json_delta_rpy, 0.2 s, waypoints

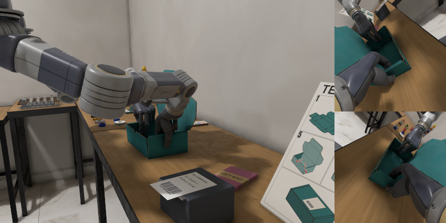R 517 -114 804, 3 2 -100, -3 100 2, 13, tips 15 37 123, 23 65 124, 6 66 124, -10 42 57, -22 40 55. L 503 107 798, 2 -1 -100, -8 100 -1, 7, tips 14 -33 124, 23 -54 124, 6 -54 124, -11 -44 55, -22 -42 51. Base. Camera 188 -967 1095, 36 91 -20, 93 -37 -3

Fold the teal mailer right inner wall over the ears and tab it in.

{"right": {"position": {"x": -0.5, "y": 0.6, "z": -2.3}, "rotation": {"roll": -0.1, "pitch": 1.4, "yaw": -0.2}, "grip": 0.01, "thumb": {"thumb_x": 1.9, "thumb_y": 16.6, "thumb_z": -5.9}, "index": {"index_x": -1.0, "index_y": -5.8, "index_z": -1.1}, "middle": {"middle_x": 0.0, "middle_y": -4.8, "middle_z": -1.3}, "ring": {"ring_x": 0.0, "ring_y": -0.9, "ring_z": 2.5}, "little": {"little_x": 0.3, "little_y": 0.0, "little_z": -0.4}}, "left": {"position": {"x": -2.1, "y": 1.7, "z": -10.8}, "rotation": {"roll": -0.2, "pitch": 1.3, "yaw": 0.5}, "grip": 0.00, "thumb": {"thumb_x": 1.7, "thumb_y": -11.2, "thumb_z": -3.0}, "index": {"index_x": 0.1, "index_y": 1.2, "index_z": -0.8}, "middle": {"middle_x": -0.3, "middle_y": 0.9, "middle_z": -1.0}, "ring": {"ring_x": 0.5, "ring_y": 1.1, "ring_z": 1.8}, "little": {"little_x": 0.8, "little_y": 0.6, "little_z": 0.2}}}
